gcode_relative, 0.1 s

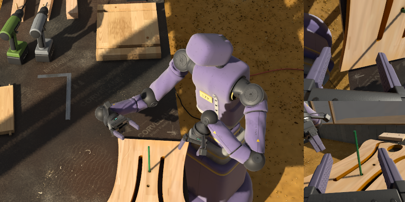R 431 -155 856, 11 97 20, 99 -12 0, 68. L 308 53 803, 32 -21 -92, 53 -77 36, 68. Camera 1301 747 2361, -51 -46 -73, -66 75 0

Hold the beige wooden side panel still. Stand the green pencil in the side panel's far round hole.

M2
